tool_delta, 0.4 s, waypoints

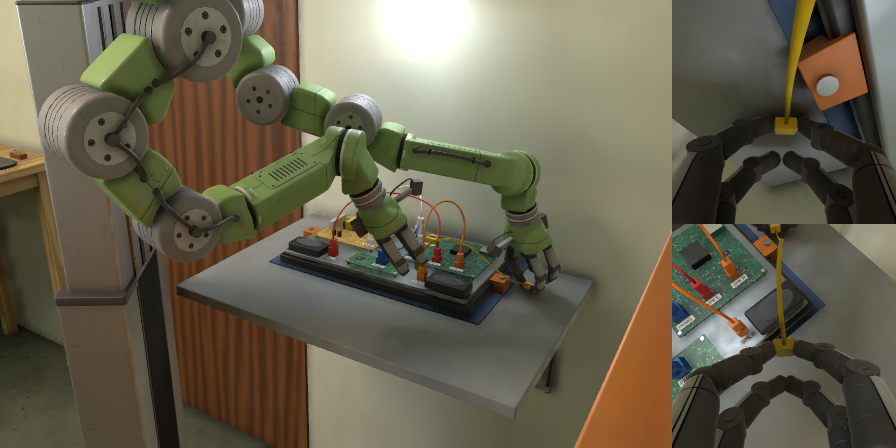R 131 509 1054, 48 87 14, 29 0 -96, 13, tips 18 -13 146, 18 15 146, -18 6 145, -18 -4 146. L 398 594 1149, 30 94 14, -43 0 90, 18, tips 18 18 147, 18 -16 146, -18 -10 146, -18 7 147. Base. Camera 618, 0 38 93, 100 0 0

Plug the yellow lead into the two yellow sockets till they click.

R500500500500500500487t500520490i500469484m500472482r500530480 L500500500500500500501t500500500i500499500m500503500r500497499 B500500500
